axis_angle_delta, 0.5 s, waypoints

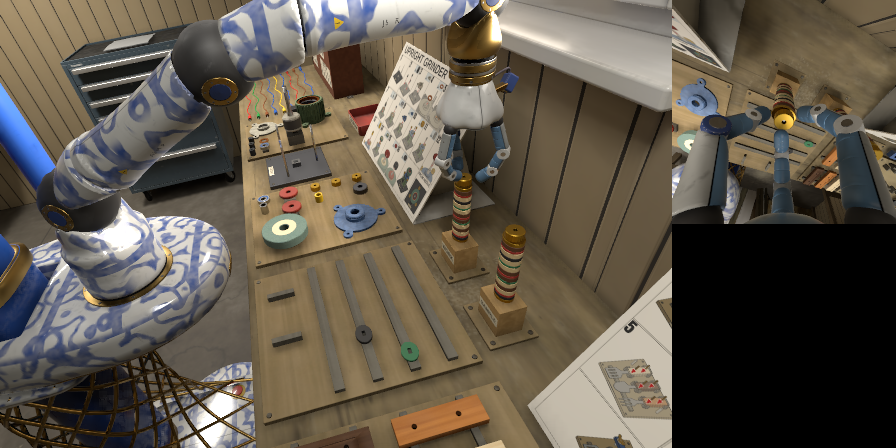R 661 -99 186, 0 1 -100, -9 -100 -1, 28, tips 0 -26 147, 23 12 146, -14 4 141. Base. Camera 393 -598 532, 8 79 -61, 97 -21 -14

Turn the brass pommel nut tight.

position: -0.1 -0.1 -0.4; rotation: -0.20 0.64 0.74 0.5; gripper: 3.5; thumb: 0.0 0.1 0.0; index: -0.1 0.1 0.1; middle: -0.9 0.9 0.6
base: 0.0 0.0 0.0
